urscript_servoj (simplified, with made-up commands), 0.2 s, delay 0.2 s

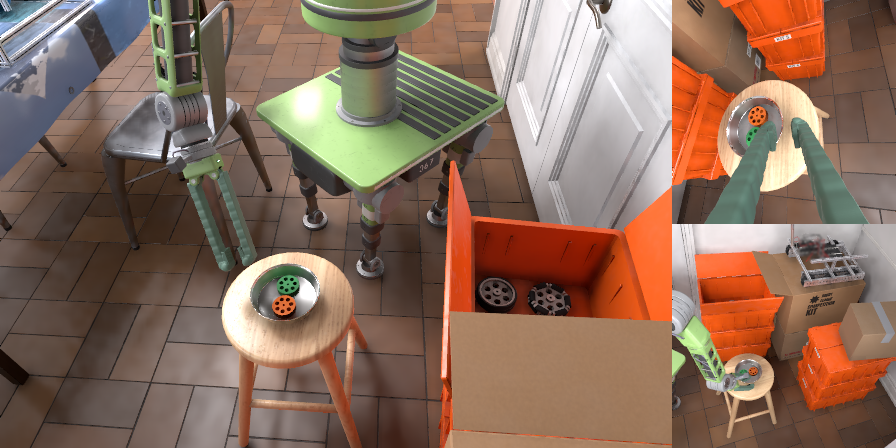R joints -9 94 71 91 32 53, 657 261 555, 14 56 -82, 78 -57 -26, 25. Torso joints 63. Camera 875 911 1318, -41 -55 -72, -77 64 -5
servoj([-0.1499, 1.6472, 1.2377, 1.5903, 0.5635, 0.9177])
rq_move(210)
set_torso([0.063])

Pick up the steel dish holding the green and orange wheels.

servoj([-0.1717, 1.6911, 1.1732, 1.5858, 0.5538, 0.9557])
